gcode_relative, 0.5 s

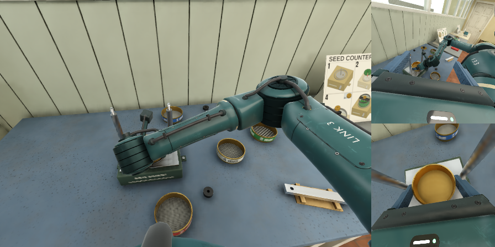R 471 56 97, 72 0 -70, 0 -100 0, 99. L 239 271 426, 50 -85 -16, -86 -50 -3, 110. Base. Head -8 40. Camera 114 -12 485, 76 -11 -64, -14 -99 0

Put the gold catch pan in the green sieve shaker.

T1 G91 G1 X8.7 Y0.9 Z-11.9 A0.0 B0.0 C0.0 S85.0
